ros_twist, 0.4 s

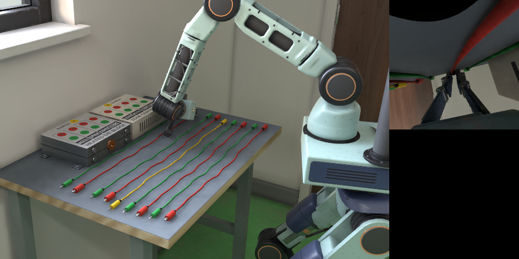R 470 -296 19, -9 -92 -39, 100 -9 0, 12. Base. Camera 200 1249 640, 15 -90 -40, -98 -18 3

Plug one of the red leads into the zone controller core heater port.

twist: {linear: {x: 0.015, y: 0.022, z: 0.092}, angular: {x: 0.31, y: -0.24, z: -0.20}}
gripper: {position: 0.000}
cmd_vel: {linear: {x: 0.000, y: 0.000}, angular: {z: 0.000}}
